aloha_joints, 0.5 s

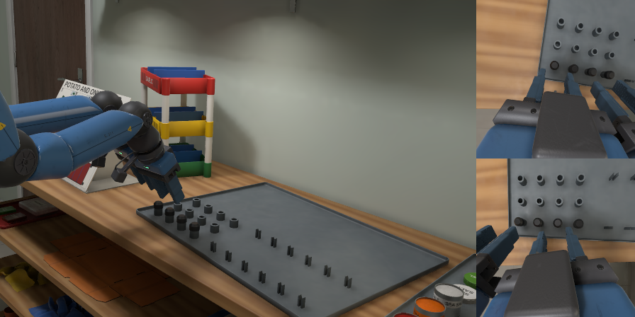R joints -17 22 77 -6 -70 12, 660 -57 102, 49 6 -87, 11 -99 0, 40. L joints -17 25 73 -6 -69 13, 673 52 103, 49 -5 -87, -10 -100 0, 40. Torso joints 801. Base. Camera -65 -988 527, 68 68 -27, 71 -70 6
[-0.305, 0.435, 1.271, -0.106, -1.200, 0.219, 0.43, -0.302, 0.389, 1.338, -0.100, -1.216, 0.203, 0.43, 0.801, 0.000, 0.000, 0.000]

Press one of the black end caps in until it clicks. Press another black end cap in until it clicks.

[-0.304, 0.435, 1.235, -0.107, -1.161, 0.222, 0.43, -0.302, 0.388, 1.303, -0.101, -1.177, 0.207, 0.43, 0.801, 0.000, 0.000, 0.000]
